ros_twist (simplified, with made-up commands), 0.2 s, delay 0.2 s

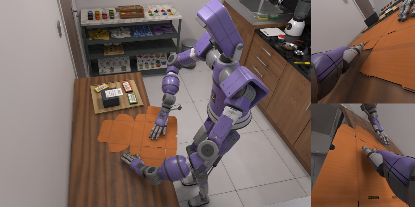R 326 -51 815, 7 7 -100, 64 76 10, 32, tips 56 104 74, 27 145 95, 4 157 97, -18 146 96. L 533 191 811, 18 -28 -94, -49 80 -33, 28, tips 56 -104 74, 26 -140 101, 4 -153 102, -17 -145 97. Base. Camera 619 964 2030, -18 -72 -67, -98 22 2

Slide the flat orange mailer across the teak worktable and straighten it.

right_twist: {linear: {x: 0.000, y: 0.000, z: 0.000}, angular: {x: 0.00, y: 0.00, z: 0.00}}
right_gripper: {position: 0.016}
right_thumb: {thumb_x: 0.000, thumb_y: 0.000, thumb_z: 0.000}
right_index: {index_x: 0.000, index_y: 0.000, index_z: 0.000}
right_middle: {middle_x: 0.004, middle_y: -0.014, middle_z: 0.016}
right_ring: {ring_x: 0.000, ring_y: -0.005, ring_z: 0.004}
left_twist: {linear: {x: -0.059, y: 0.052, z: 0.065}, angular: {x: 0.49, y: 0.28, z: -0.19}}
left_gripper: {position: 0.029}
left_thumb: {thumb_x: 0.000, thumb_y: 0.000, thumb_z: 0.000}
left_index: {index_x: 0.000, index_y: 0.000, index_z: 0.000}
left_middle: {middle_x: 0.000, middle_y: 0.000, middle_z: 0.000}
left_ring: {ring_x: 0.000, ring_y: 0.000, ring_z: 0.000}
cmd_vel: {linear: {x: 0.000, y: 0.000}, angular: {z: 0.00}}
